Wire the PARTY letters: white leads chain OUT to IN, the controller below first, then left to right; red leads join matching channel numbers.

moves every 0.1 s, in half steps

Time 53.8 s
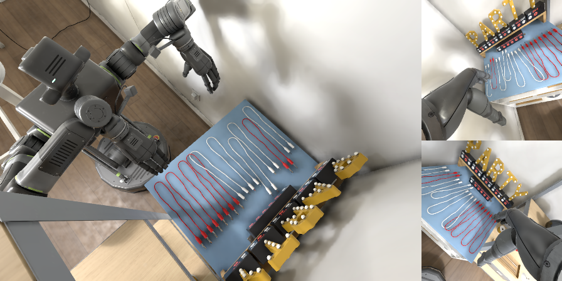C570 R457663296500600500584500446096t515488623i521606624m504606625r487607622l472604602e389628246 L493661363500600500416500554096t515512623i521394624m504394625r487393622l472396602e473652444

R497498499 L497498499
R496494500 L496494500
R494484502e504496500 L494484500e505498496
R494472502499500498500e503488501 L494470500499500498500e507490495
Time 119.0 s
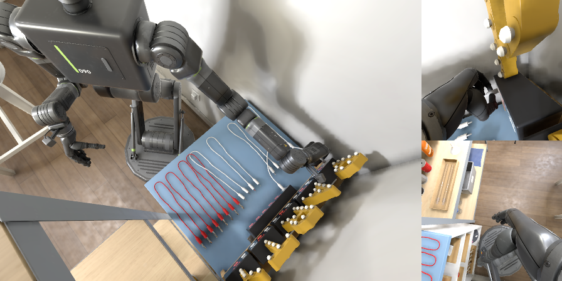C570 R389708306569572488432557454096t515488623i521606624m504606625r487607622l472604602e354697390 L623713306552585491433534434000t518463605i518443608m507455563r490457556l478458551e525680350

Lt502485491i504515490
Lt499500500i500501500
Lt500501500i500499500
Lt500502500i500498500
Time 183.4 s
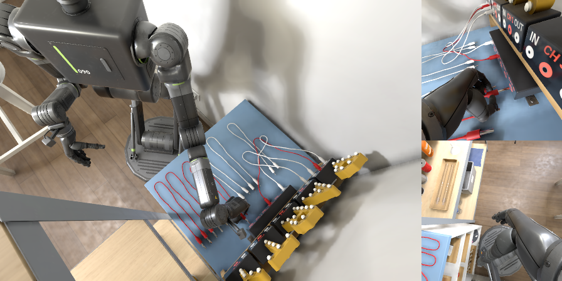C570 R389708306569572489432558454096t515488623i521606624m504606625r487607622l472604602e354697390 L540735250524591467434490425002t517466607i519443608m506455563r490457556l478459551e488688322

L506496491
L504496495
hold
hold
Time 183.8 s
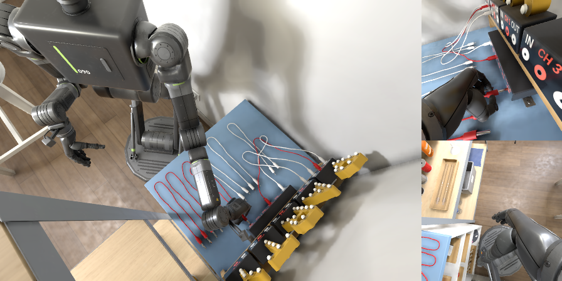C570 R389708306569572489432558454096t515488623i521606624m504606625r487607622l472604602e354697390 L541734249525591467435490425002t517466607i519443608m506455563r490457556l478459551e488688320

hold
L502500496t501490495i502510495m500500501r500500501
L506500491t502485492i503514492
L509498489t502484491i503515491
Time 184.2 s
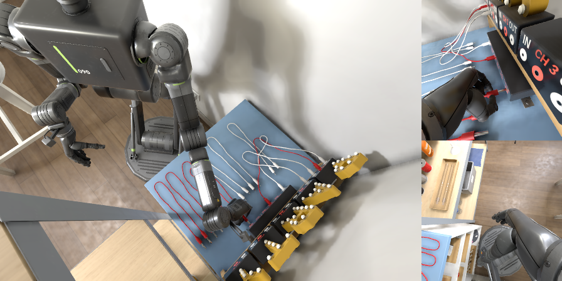C570 R389708306569572489432558454096t515488623i521606624m504606625r487607622l472604602e354697390 L542735248525591467435490425002t517466606i519444608m506455563r490457556l478459551e489687319

L508498490
L509496489m500500499r500500499
L512496485t503481489i504517489
L513498484t504478487i505520486
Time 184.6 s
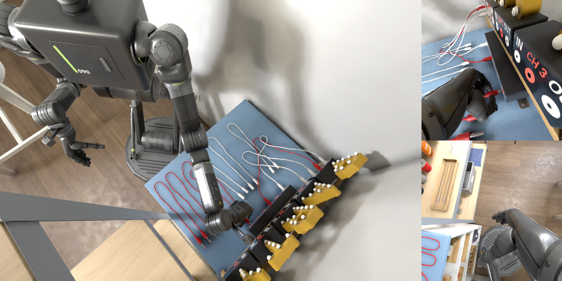C570 R389708306569572489432558454096t515488623i521606624m504606625r487607622l472604602e354697390 L544735246525591467435490425001t516466606i519443608m506455563r490457556l478459551e490685317

L513498484t504476484i505522484
L514496481t506474482i506524481
L514496478t507472479i507526478
L513498479t507471478i507527477
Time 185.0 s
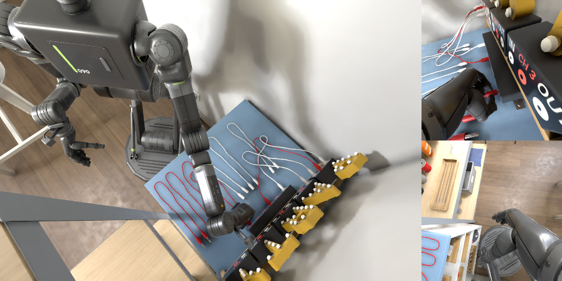C570 R389708307569572488432558454096t515488623i521606624m504606625r487607622l472604602e354697390 L545735244525591467435490425001t515465606i518443608m506455562r490457556l478459551e491683314

L511496483
hold
hold
hold
L502498496
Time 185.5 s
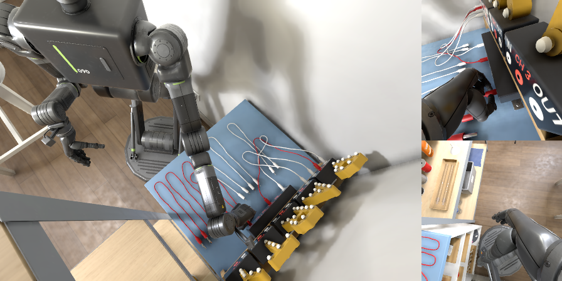C570 R389708307569572488432558454096t515488623i521606624m504606625r487607622l472604602e354697390 L546735243525591467435490425000t515464605i518442608m506455562r490457556l478459551e491682313

L497498502
L495498503
hold
Lt505475482i506526480l500499499
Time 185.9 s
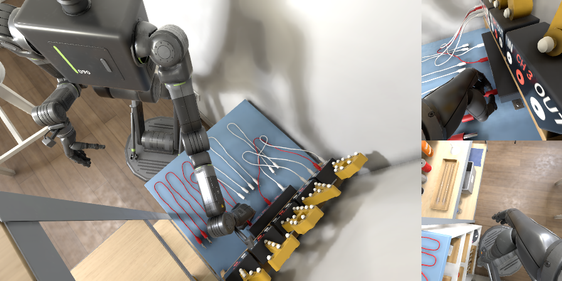C570 R389708306569572489432558454096t515488623i521606624m504606625r487607622l472604602e355697390 L545735244525591467435490425000t516464606i518442608m506455562r490457556l478459551e491683314

Lt505479486i505523484m500499498r499499498
Lt504482489i504520487l500499498
Lt502490495i502511494m500500499r500500499l500500499
Lt500499500i500501500m500501502r501501501l500501501
Lt499500500i500499500m500501502
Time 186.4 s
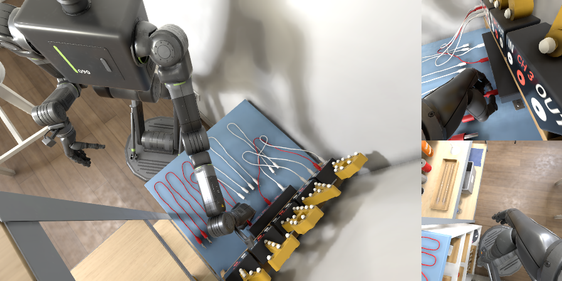C570 R389708306569572489432558454096t515488623i521606624m504606625r487607622l472604602e354697390 L545734244525591467435490425002t516466607i519442608m506455562r490457555l478458550e491683315

Lt500501499i500498500r500500501
Lt500501499i500498499
Lt500502499i499498499
Lt500504500i499496500m500501504r500502503l501501503
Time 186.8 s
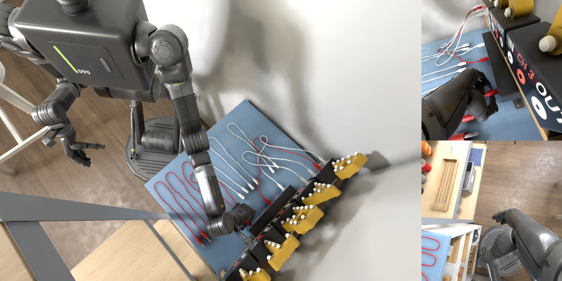C570 R389708306569572489432558454096t515488623i521606624m504606625r487607622l472604602e354697390 L545735244525591467435490425006t516468606i518439608m506455563r490457556l478459551e491683315

Lm500501506r500502506
Lt501501501i500498500m500500506r500501504l501502506
Lm500500506r500500502l500501504
L498494501i500501500m500500505r500502503l500500502
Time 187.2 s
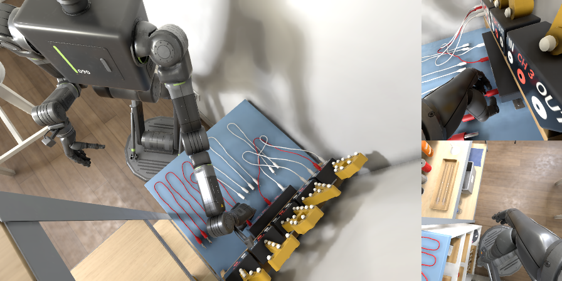C570 R389708306569572489432558454096t515488623i521606624m504606625r487607622l472604602e354697390 L545735244525591467435490425008t517470607i518436608m506456571r490459561l478461556e491683315

L495486503m500501504r500502504l500500502
L487478513503500501500m500500502
L478472529506500501500m500500501
L468478550510502501500m500500501r500499501l501500502
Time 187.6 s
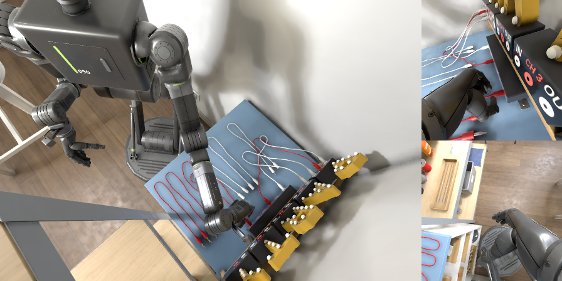C570 R389708306569572489432558454096t515488623i521606624m504606625r487607622l472604602e354697390 L542730248524592469435492425008t517469607i518437608m507456574r490461564l478461558e489685317

L459490571514502500500r500499501
L455500573517502501500r500499501
L463502561516500502500
L477502537510500501500
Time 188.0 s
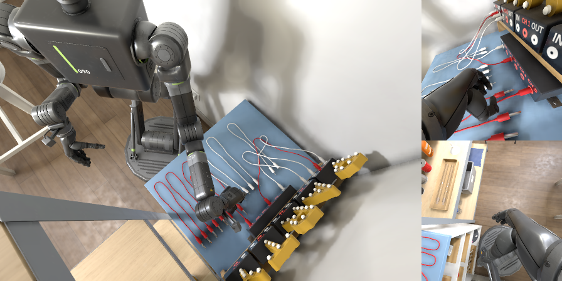C570 R389708306569572489432558454096t515488623i521606624m504606625r487607622l472604602e354697390 L534730262523595478434499425007t517469607i518437608m507457574r490460566l479461560e485692328

L489502517
L497500502503500501500
Le509498499
hold
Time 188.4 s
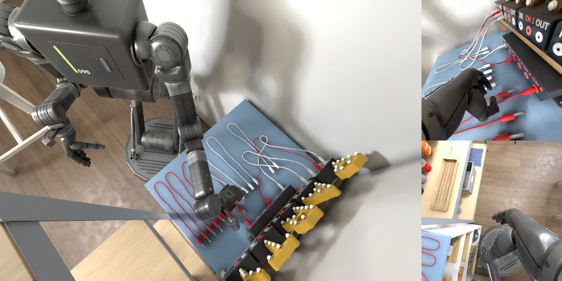C570 R389708306569572489432558454096t515488623i521606624m504606625r487607622l472604602e354697390 L534730263523595480434500425007t517469607i518437608m507457574r490460566l479461560e485692329

hold
L503506498499510498500
L507512496497520495500
L508518494494528494500
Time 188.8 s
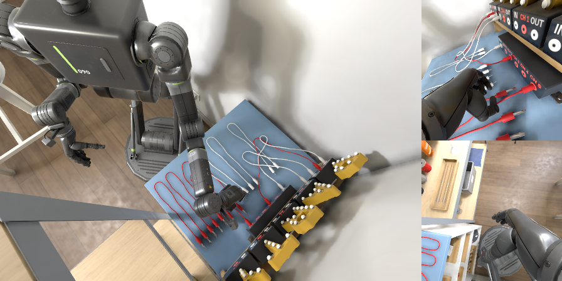C570 R389708306569572489432558454096t515488623i521606624m504606625r487607622l472604602e354697390 L535732262523594476427500431007t517469607i518437608m507457574r490460566l479461560e487693331

L509518492494532494500
L509520492495530496500
L507520493495526496500
L504522495
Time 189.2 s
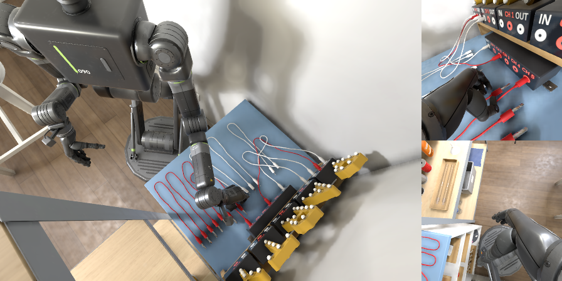C570 R389708306569572489432558454096t515488623i521606624m504606625r487607622l472604602e354697390 L536736261520593469416500446007t517469607i518437608m507457574r490460566l479461560e489695339

L502520496499502498500
L504512495500488500500
L504506492500478500500
L507506493500474500500
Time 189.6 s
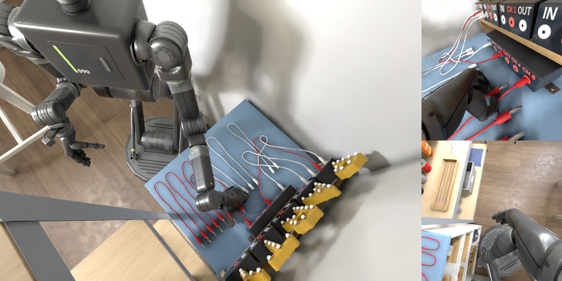C570 R389708307569572488432558454096t515488623i521606624m504606625r487607622l472604602e354697390 L537739260523593471421500439007t517469607i518437608m507457574r490460566l479461560e489694336

L507506493500476500500r499500501
hold
L501502497498494501500
L500502500t501500500
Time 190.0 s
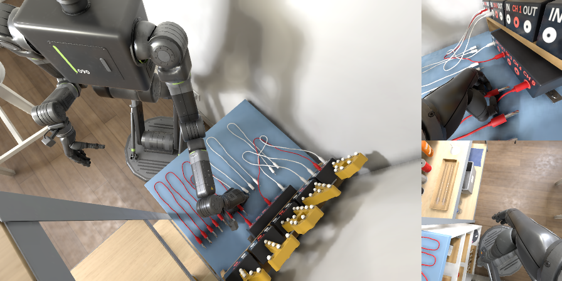C570 R389708306569572489432558454096t515488623i521606624m504606625r487607622l472604602e354697390 L538739259526593473426501433007t517469606i518437608m507457574r490460566l479461560e488693331

Lm499500500
hold
hold
hold
Lm500499501
